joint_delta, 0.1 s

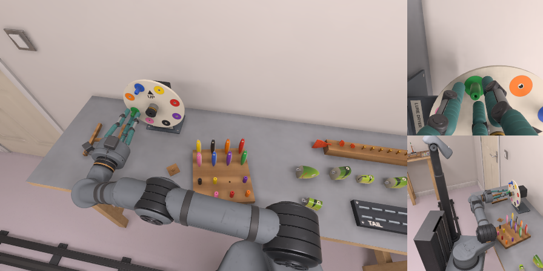R joints -44 -65 84 36 -125 104 136, 280 707 131, 92 40 0, -26 61 75, 29. Torso joints 723. Base. Camera 3 210 669, 51 33 -79, 55 -84 0

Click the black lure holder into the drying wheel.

R512463485517516520489500 B500500500
